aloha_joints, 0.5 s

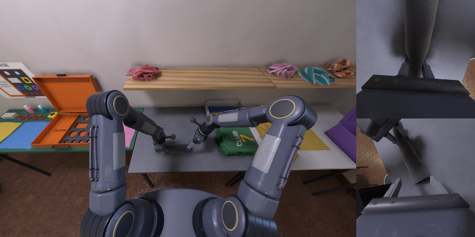R joints 12 45 17 104 -5 36 -60, 449 -83 100, -6 48 -88, 90 -35 -25, 77. L joints -13 53 -7 108 -27 19 -57, 448 99 24, 7 -11 -99, -100 2 -7, 32. Torso joints 522. Base. Head 0 48. Camera 52 -1 774, 67 0 -74, 0 -100 0
[-0.228, 0.926, -0.117, 1.879, -0.479, 0.340, -0.993, 0.29, 0.204, 0.785, 0.291, 1.814, -0.091, 0.625, -1.046, 0.70, 0.522, 0.000, 0.000, 0.000, 0.002, 0.837]

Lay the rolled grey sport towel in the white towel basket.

[-0.227, 0.927, -0.117, 1.878, -0.480, 0.340, -0.993, 0.28, -0.371, 0.831, -0.008, 1.835, -0.470, 0.550, -0.793, 0.73, 0.522, 0.000, 0.000, 0.000, 0.005, 0.836]
